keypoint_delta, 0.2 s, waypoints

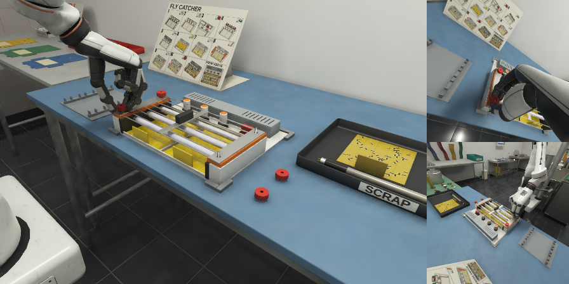R -237 298 701, 0 100 -1, 77 1 63, 18, tips 23 46 177, 34 86 178, 9 85 178, -14 60 80, -31 59 72. Base. Camera 380, 1 50 86, 100 -1 0

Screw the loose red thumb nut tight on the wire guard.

R501499501508501516493500484t501522492i498490496m499490496r499501499l501500500 B500500500
